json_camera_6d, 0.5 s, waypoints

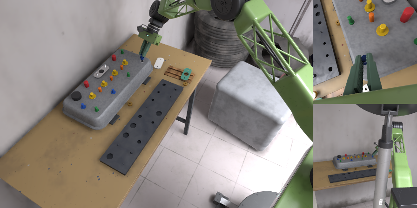R -79 -249 1255, -41 87 28, -77 -49 41, 10. Camera 933, 0 -63 -77
{"arm": {"position": [-0.079, -0.249, 1.255], "rotation": [-0.492, 0.046, -0.870, -0.767, -0.495, 0.408], "gripper": 0.010}}

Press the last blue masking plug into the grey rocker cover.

{"arm": {"position": [-0.080, -0.247, 1.258], "rotation": [-0.488, 0.043, -0.872, -0.769, -0.495, 0.406], "gripper": 0.000}}
